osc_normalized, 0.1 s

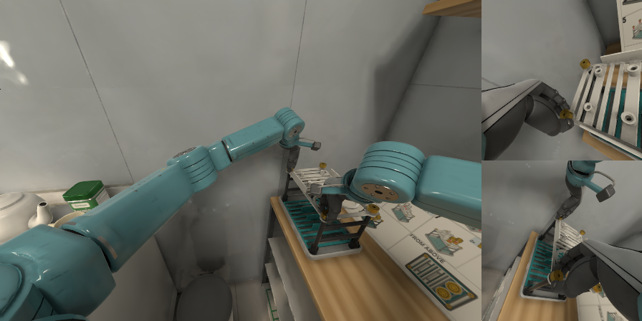R 558 28 185, 0 -1 -100, 95 30 0, 17, tips 14 30 124, 24 62 125, 6 62 124. L 729 183 185, 0 1 -100, -99 -12 0, 16, tips 16 -31 124, 24 -62 125, 6 -61 125. Base. Head 34 29. Camera 186 50 508, 73 48 -49, 55 -83 0

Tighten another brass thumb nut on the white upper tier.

[0.000, 0.000, 0.000, 0.003, 0.001, -0.335, 0.96, 0.004, 0.013, -0.006, 0.000, -0.008, -0.001, 0.000, -0.006, -0.001, -0.003, 0.005, -0.001, 0.001, 0.001, -0.238, 0.97, 0.000, 0.000, 0.000, 0.000, 0.000, 0.000, 0.000, 0.000, 0.000, 0.000, 0.000, 0.000, 0.000, 0.000]
